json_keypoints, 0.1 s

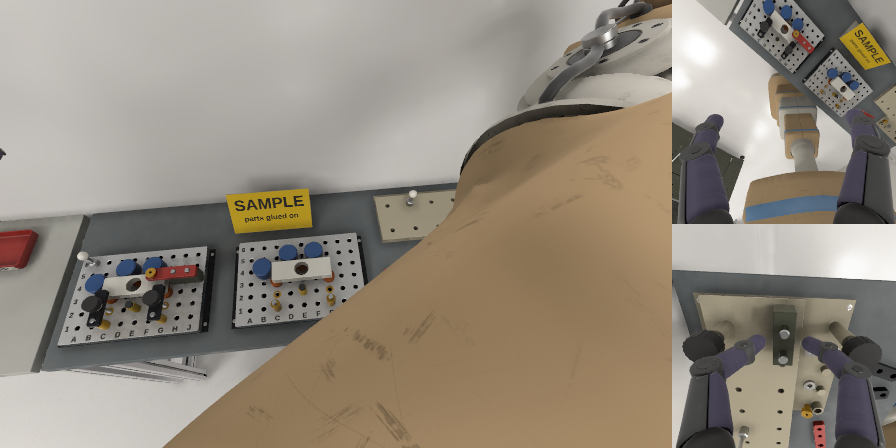R -3 -659 63, 0 0 -100, -74 68 0, 38, tips 0 -28 146, 0 27 146. L 403 76 527, 0 0 -100, 0 -100 0, 126, tips 0 75 146, 0 -74 147. Base. Head -49 60. Camera 57 -55 723, 33 -37 -87, -75 -66 0
{"right": {"points": [-3.2, -659.2, 182.9, 18.2, -678.5, 62.9, -24.5, -639.2, 63.0], "thumb": [0.0, -27.7, 145.9], "index": [0.0, 27.0, 146.4]}, "left": {"points": [403.1, 75.9, 646.7, 402.7, 3.2, 526.5, 402.8, 149.3, 527.0], "thumb": [0.0, 74.6, 146.0], "index": [0.0, -74.0, 146.6]}, "base": [0.0, 0.0, 0.000], "head": [-0.852, 1.049]}

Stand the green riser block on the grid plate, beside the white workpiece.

{"right": {"points": [-3.8, -658.5, 176.0, 17.8, -678.4, 56.0, -25.1, -638.8, 55.9], "thumb": [0.0, -28.4, 146.0], "index": [0.0, 27.4, 146.4]}, "left": {"points": [402.8, 76.2, 646.9, 402.5, 3.3, 526.7, 402.6, 149.4, 527.0]}}
